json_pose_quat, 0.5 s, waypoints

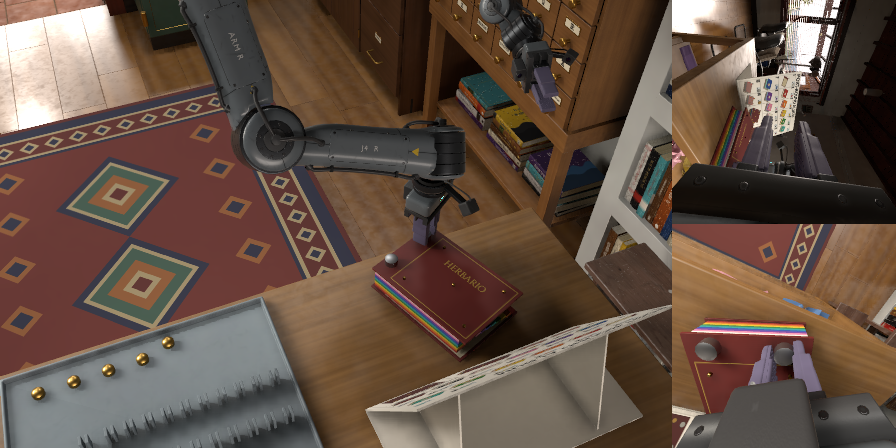R 366 -69 79, 0 0 -100, -6 100 0, 24. L 430 260 225, 68 -73 -8, -2 -13 99, 29. Base. Camera 801 -876 1081, -43 53 -73, 79 62 -2
{"right": {"position": [0.366, -0.069, 0.079], "rotation": [0.001, 0.028, -1.000, 0.000], "gripper": 0.024}, "left": {"position": [0.430, 0.260, 0.225], "rotation": [0.617, 0.697, 0.236, 0.280], "gripper": 0.029}, "base": [0.000, 0.000, 0.000]}

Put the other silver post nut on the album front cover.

{"right": {"position": [0.367, -0.067, 0.077], "rotation": [-0.002, -0.512, -0.859, 0.002], "gripper": 0.000}, "left": {"rotation": [0.618, 0.696, 0.236, 0.280]}}
